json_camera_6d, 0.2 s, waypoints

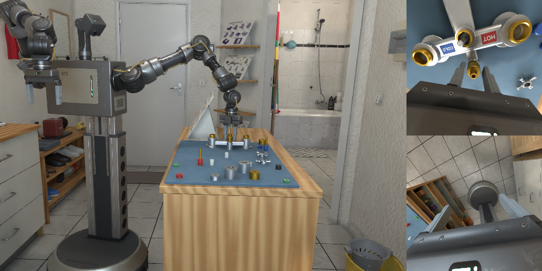R -616 -134 1249, -3 98 21, -98 -7 19, 110. L 140 9 1663, -3 98 21, 88 12 -46, 38. Base. Camera 1292, 3 -98 -21
{"right": {"position": [-0.616, -0.134, 1.249], "rotation": [-0.196, 0.202, -0.959, -0.980, -0.067, 0.186], "gripper": 0.110}, "left": {"position": [0.140, 0.009, 1.663], "rotation": [0.475, -0.169, 0.864, 0.880, 0.120, -0.460], "gripper": 0.038}, "base": [0.000, 0.000, 0.000]}

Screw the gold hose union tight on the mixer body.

{"right": {"position": [-0.617, -0.134, 1.250], "rotation": [-0.196, 0.202, -0.960, -0.980, -0.067, 0.186], "gripper": 0.110}, "left": {"position": [0.140, 0.009, 1.663], "rotation": [-0.450, -0.200, 0.870, 0.893, -0.066, 0.446], "gripper": 0.038}, "base": [-0.001, 0.000, 0.001]}
